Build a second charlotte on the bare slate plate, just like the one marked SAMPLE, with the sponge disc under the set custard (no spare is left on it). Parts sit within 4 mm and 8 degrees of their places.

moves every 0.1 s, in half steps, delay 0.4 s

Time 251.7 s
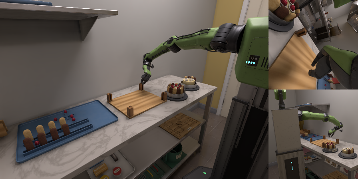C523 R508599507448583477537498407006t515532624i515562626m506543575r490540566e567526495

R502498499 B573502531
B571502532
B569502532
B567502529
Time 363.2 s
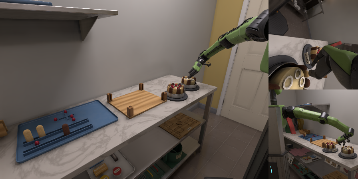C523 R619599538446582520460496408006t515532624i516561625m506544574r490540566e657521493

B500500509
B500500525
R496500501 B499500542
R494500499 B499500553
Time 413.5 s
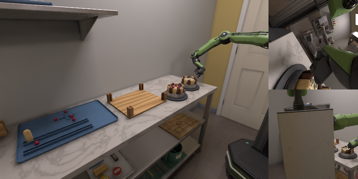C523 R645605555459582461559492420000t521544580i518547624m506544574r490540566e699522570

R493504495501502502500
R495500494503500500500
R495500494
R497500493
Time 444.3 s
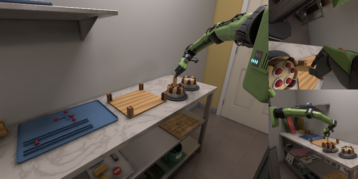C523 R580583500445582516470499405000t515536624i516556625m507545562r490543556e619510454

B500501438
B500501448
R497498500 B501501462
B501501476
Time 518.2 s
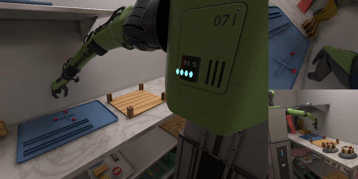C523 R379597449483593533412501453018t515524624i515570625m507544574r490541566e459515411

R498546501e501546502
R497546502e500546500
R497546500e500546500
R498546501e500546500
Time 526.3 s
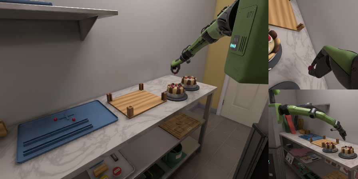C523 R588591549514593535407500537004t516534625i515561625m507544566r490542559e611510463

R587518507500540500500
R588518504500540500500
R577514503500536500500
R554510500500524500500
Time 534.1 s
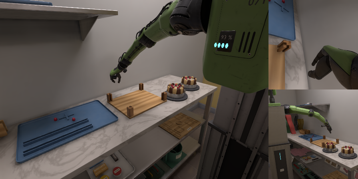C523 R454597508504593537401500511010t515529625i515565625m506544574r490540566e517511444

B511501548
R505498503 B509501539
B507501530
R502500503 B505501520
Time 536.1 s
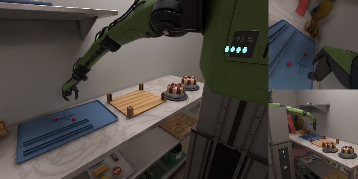C523 R399598440496599515407502463018t515523625i515570625m506544574r490540566e473511410

R504500489496498498500
hold
hold
hold
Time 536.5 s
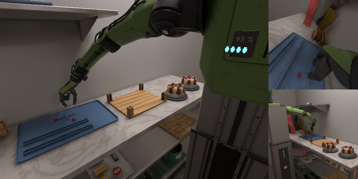C523 R401599428499600501412500453018t515523625i515570625m506544574r490540566e472511410

R503500500
R503502500
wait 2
R500500500
hold
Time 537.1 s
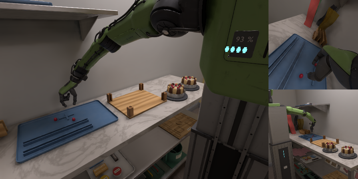C523 R401599427500600500412500453018t515523625i515570625m506544574r490540566e472511410

hold
R502508499e500510500
R502522499e500526500
R500538500e503540500
R498550501e503548500
R498556501e504552502
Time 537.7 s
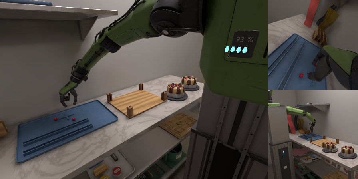C523 R402599427500600500412500453018t515523625i515570625m506544574r490540566e473512410

R498554501e504550502
R498548501e503548500
R498544501e500546500
R497546500e500546500
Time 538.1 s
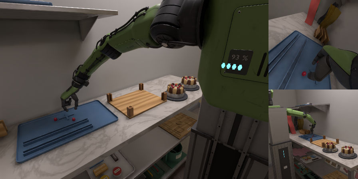C523 R402608427500600500412500453018t515523625i515570625m506544574r490540566e473519410

R497540500e499544498
R498528501e497534500
hold
hold
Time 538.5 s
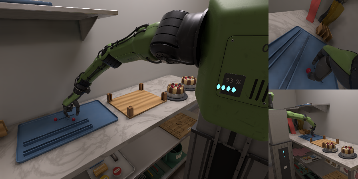C523 R402619427499600500412500453018t515523625i515570625m506544574r490540566e473529410

hold
hold
hold
Rt500507500i500496500
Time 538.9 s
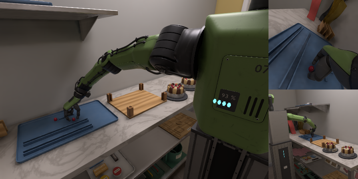C523 R401624427500600500412500453018t515523625i515570625m506544574r490540566e473536410

hold
Rt500507500i500496500
Rt500505500i500495500
Rt500505500
Rt500505500i500495500
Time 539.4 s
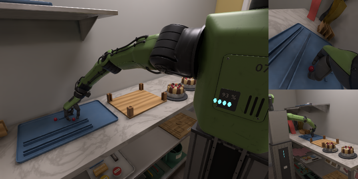C523 R402624427500600500412500453015t515526625i515568625m506544574r490540566e473536410

Rt500503500i501495500
Rt500504499i500496499
Rt500506498i501494498m500500497r500500497
hold
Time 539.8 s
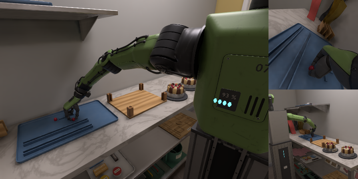C523 R402624427500600500412500453006t515533625i515563626m506544574r490540566e473536410

Rt500509497i501493498m500500497r500500497
Rm500500497r500500497
Rt500508498m500500497
hold
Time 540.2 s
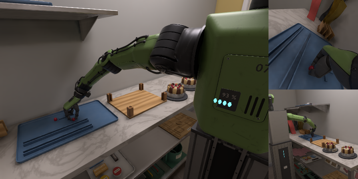C523 R402624427500600500412500453004t515534625i515562625m507544572r490541565e473536410

R500490500m500500497r500501498e500492500
R502476499e500478500
R502460499e500464500
R502450499e500456500
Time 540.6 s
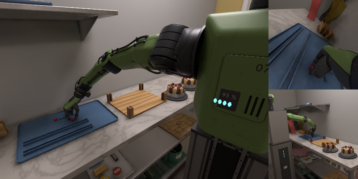C523 R402624427500600500412500453004t515534625i515562625m507544569r490541561e473536410

R502440499e496452498
R502444499e497452500
R503450498e500456500
R503454498e500458500
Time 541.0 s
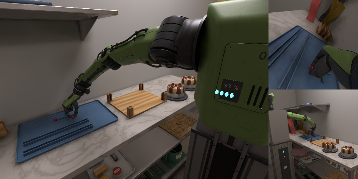C523 R402618427500600500412500453004t515534625i515562625m507544566r490542559e473531410

R503452498e500456500
R503456498e501458502
R503458498e503458500
R503464498e504460502
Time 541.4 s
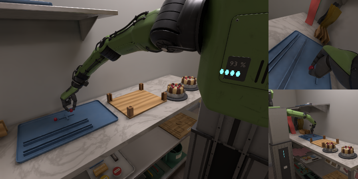C523 R401606427501600499412500452004t515534625i515562625m507544566r490542559e472521410

R502478499e504474502
hold
hold
hold
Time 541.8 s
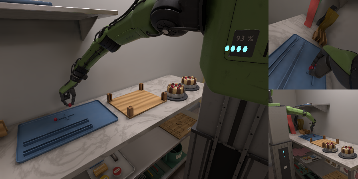C523 R401597427500600500412500453004t515534625i515562625m507544566r490542559e472511410

hold
hold
B498500498
B492500490
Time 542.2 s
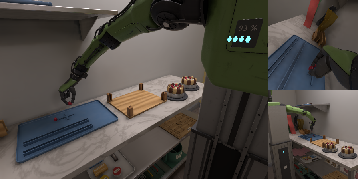C523 R402596427500600500412500453004t515534625i515562625m507544566r490542559e473508410

B482500479
R505498506498500501500 B472501467
B463502455
R509498508 B454502446
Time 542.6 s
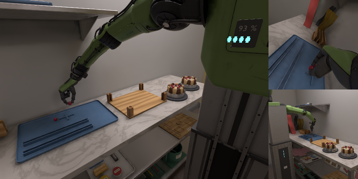C523 R402595428500600500412500453004t515534625i515562625m507544566r490542559e473508410

B447503440
B441504432
R506498501 B437504426
B434505424
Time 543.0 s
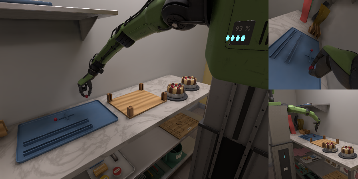C523 R424596455500600500407500463004t515534625i515562625m507544566r490542559e489508426

B432505421
B432505422
R500496497 B434505425
B437504427
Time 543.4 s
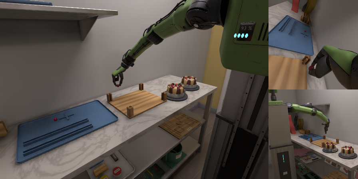C523 R473596498500600500401500483004t515534625i515562625m507544566r490542559e529508455

B442504434
B448503440
B456503448
R495498497 B465502459
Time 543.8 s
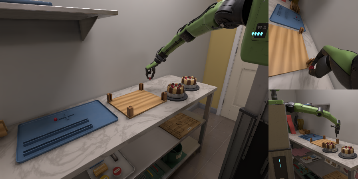C523 R538595534499600500400499507004t515534625i515562625m507544566r490542559e582508479

R492500496 B473501470
B483501483
R492500499 B493501491
R492500499 B499501488
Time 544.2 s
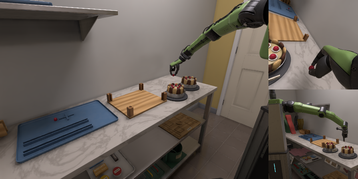C523 R591595550499600500403499524004t515534625i515562625m507544566r490542559e627508488

B501501478
B501501472
R507498499 B500501480
R504498499
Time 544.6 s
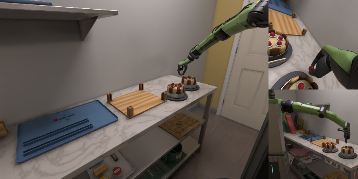C523 R604595552499600500404499528004t515534625i515562625m507544566r490542559e642508489

hold
hold
hold
hold
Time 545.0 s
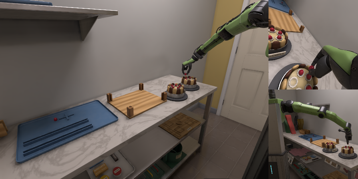C523 R616595554499600500406499534004t515534625i515562625m507544566r490542559e650508490

hold
R508500491500492500500 B500500500
R513502482500482500500
R523504471500472500500
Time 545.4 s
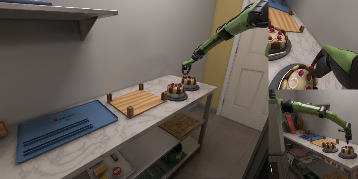C523 R614595554500600500406500534004t515534625i515562625m507544566r490542559e650508490

R531504465500464500500
R535504464500464500500
R531504468500470500500
R520502477500478500500
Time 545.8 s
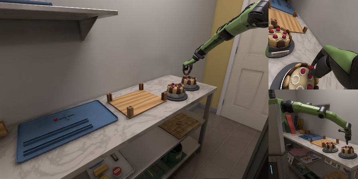C523 R617596552499600500403500525004t515534625i515562625m507544566r490542559e650508490

R510502484500486500500
hold
R502500496
hold
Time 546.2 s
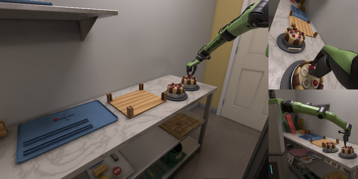C523 R623597545499600500400499501004t515534625i515562625m507544566r490542559e653510489

hold
hold
R497498500
hold
hold
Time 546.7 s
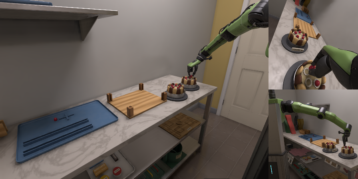C523 R624597544499600500400499497004t515534625i515562625m507544566r490542559e653510489

hold
R500504500
R500516500e500518500
R499532498e500534500
R500540500e500542500
R501534502e498536501
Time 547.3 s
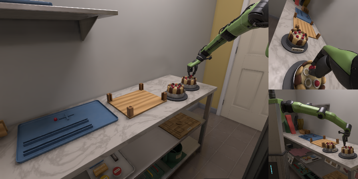C523 R624597544499600500400499497004t515534625i515562625m507544566r490542559e653510489

R500518500e498524501
Re498508501
R499498498
hold
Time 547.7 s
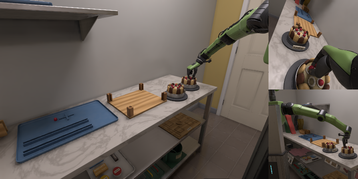C523 R624604544499600500400499497004t515534625i515562625m507544566r490542559e653515489

hold
Rt501505499i501495499
Rt500501500i500499500
Rt500499500i500501500
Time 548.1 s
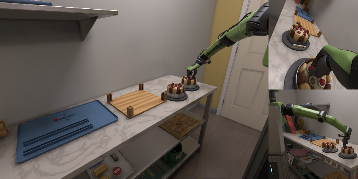C523 R624605544499600500400499497004t515534625i515562625m507544566r490542559e653518489

Rt500498500i500502500
Rt500496500i500503500
Ri500503500
Rt500496500i500501500m500500502r500500502
Rt500498500m500499503r500499504
Rm500498504r500499505
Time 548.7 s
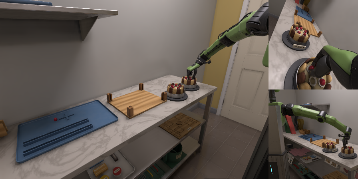C523 R624605544499600500400499497006t515533625i515564626m507544566r490542559e653518489

Rm500499504r500499504
hold
Rm500500502r500500502
Rm500500502
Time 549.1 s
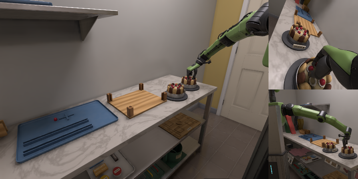C523 R624605544499600500400499497011t515529625i515566626m507544568r490541561e653518489

R500498500m499501502
R500488500e500490500
R500474500e500474500
R500466497m500501501e500466500
R500472497e500472500
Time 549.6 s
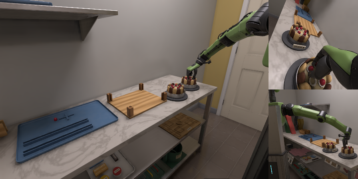C523 R624605544499600500400499497011t515528625i516566626m507542572r490540566e653518489

hold
hold
R500500500
hold
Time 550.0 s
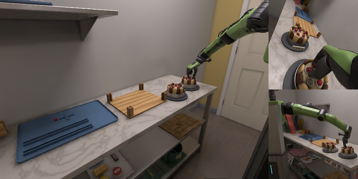C523 R624601544499600500400499497011t515528625i516566626m506543574r490540566e653513489

hold
hold
B505500505
B513500514
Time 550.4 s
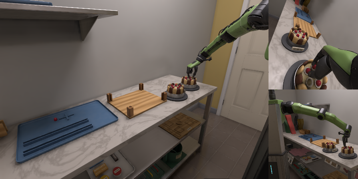C523 R624599544499600500400499497011t515528625i516566626m506544574r490540566e653512489

B523500524
R489500499 B532501532
B540501541
B547502548
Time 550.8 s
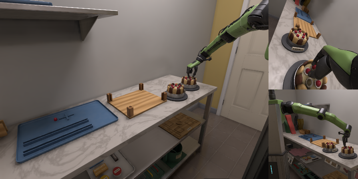C523 R623599544499600500400499497011t515528625i516566626m506544574r490540566e652512489

B553503555
R498498497 B559503561
R495498497 B564504566
B567504571
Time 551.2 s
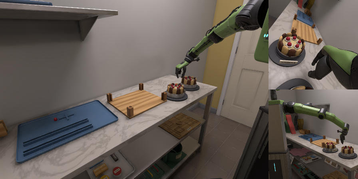C523 R593599540499600500401499487011t515528625i516566626m506544574r490540566e627512488

B569505573
B571505574
B571505573
B569505572
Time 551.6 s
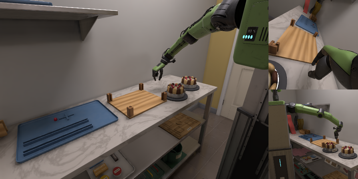C523 R538599525499600499405499470011t515528625i516566626m506544574r490540566e581512480

B567504570
B563504565
B558504561
B552503555
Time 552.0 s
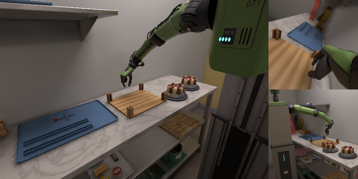C523 R474599494500600499414499449011t515528625i516566626m506544574r490540566e527512460

R506498501 B545503546
B538502539
B530502530
R505498503 B521501520
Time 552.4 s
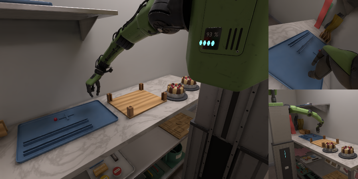C523 R424599453500600499426500433011t515528625i516566626m506544574r490540566e483512431

B512501511
R506498508
hold
hold
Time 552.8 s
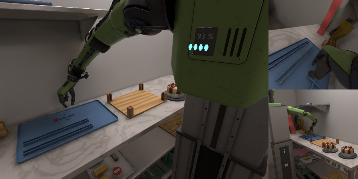C523 R399599424500600500435500424011t515528625i516566626m506544574r490540566e460512409

hold
R499500496
hold
hold
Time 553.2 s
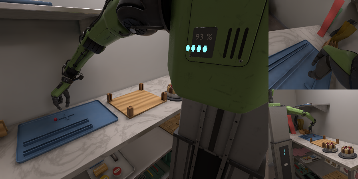C523 R396599420500600500436500423011t515528625i516566626m506544574r490540566e456512405

hold
R494500502499510498500t500499500i499501500 B500500500
R487500506498522497500t500495500i499504500
R479500509493534495500
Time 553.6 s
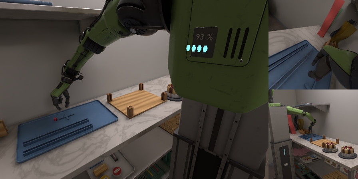C523 R395599419500600499436499423011t515528625i516566626m506544574r490540566e456512405

R474500513491544495500
R471500515491550495500
R470500517491552495500
R468500515489554496500
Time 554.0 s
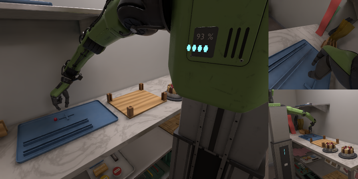C523 R394599420501600498431500428013t515527625i515567626m506544574r490540566e456512405

R470500517488554497500
R471500518488554497500
R472500520486554498500
R473500517484554500500
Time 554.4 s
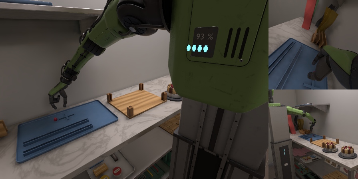C523 R388599423503599490410499457018t515523625i515569626m506544574r490540566e456513404

R474500518486554501500
R475502517486554501500
R478500517485552504500
R481500515487546506500
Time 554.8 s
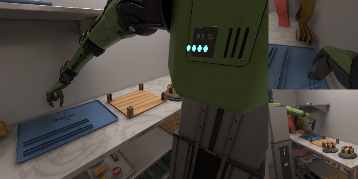C523 R382599426500598480400499496018t515523625i515569626m506544574r490540566e456514404

R486500514489538506500
R492500509493526503500
R497500505497516502500
R498500501498506501500
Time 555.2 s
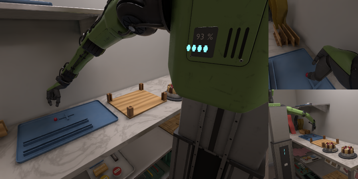C523 R376599429489595471406500535018t515523625i515569626m506544574r490540566e456514404

hold
hold
hold
R498502494
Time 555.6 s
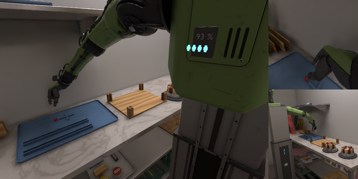C523 R374599431480593468416500554018t515523625i515569626m506544574r490540566e456514404

R497504490
R497504487
R498502491
R499502496
R500500497
